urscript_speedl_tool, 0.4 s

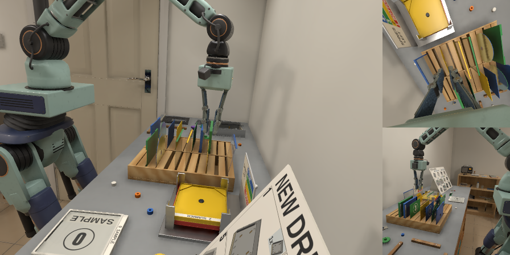R 75 203 682, 0 100 3, -97 -1 24, 17. Base. Camera 1178, 2 29 96, 100 -7 0

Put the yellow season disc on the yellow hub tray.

speedl(in_tool([-0.005, -0.004, 0.007, 0.01, 0.06, -0.24]), a=5)
rq_move(224)
set_base([0.000, 0.000, 0.000])
